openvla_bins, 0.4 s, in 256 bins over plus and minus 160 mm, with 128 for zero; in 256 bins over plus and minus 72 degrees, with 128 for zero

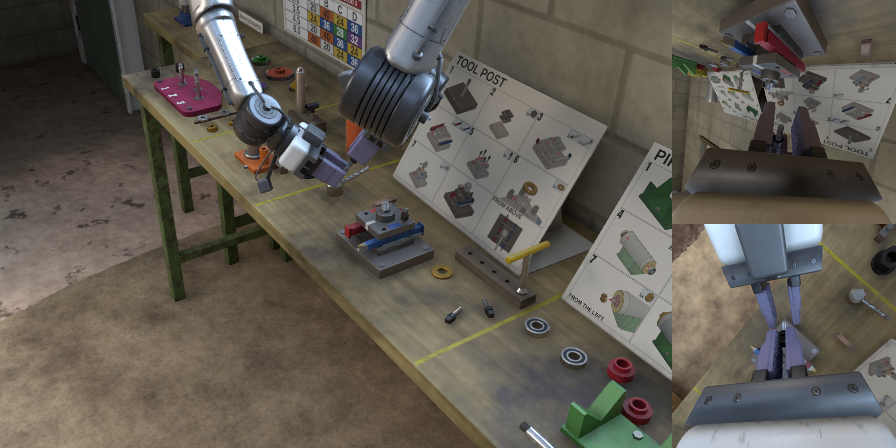R 44 -129 1338, -56 64 52, 14 -55 82, 9. L 1 -95 1369, 82 54 21, 15 -55 83, 24. Base. Camera 818, -1 -84 -55

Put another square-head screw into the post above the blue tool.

130 131 126 128 127 124 0 108 117 136 130 120 139 64 128 128 128
